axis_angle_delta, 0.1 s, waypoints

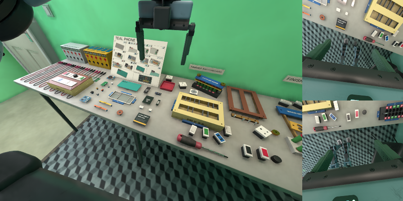R 392 -314 339, 2 1 -100, -3 -100 -1, 110. L 514 71 332, 0 0 -100, 0 -100 0, 110. Base. Head 15 44. Camera 206 21 458, 70 19 -69, 26 -97 0

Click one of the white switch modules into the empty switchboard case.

right position: -1.9 -5.1 -1.0; rotation: 0.74 -0.39 -0.56 3.4
left position: 0.0 0.0 0.0
head: -0.7 0.0
